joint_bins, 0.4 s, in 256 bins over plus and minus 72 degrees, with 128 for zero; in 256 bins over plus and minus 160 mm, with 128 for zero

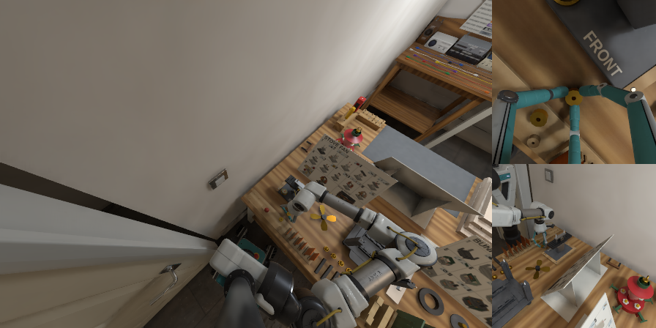R joints 99 37 -112 118 -96 71 -14, 386 -76 15, 1 0 -100, 10 -100 0, 19, tips 0 -15 199, 13 7 199, -14 9 200. Torso joints 319. Base. Camera 83 28 1026, 39 26 -88, 54 -84 0

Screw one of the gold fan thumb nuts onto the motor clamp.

128 128 128 128 128 128 128 6 128 127 128 127 128 127 128 127 128 128 128 128 128
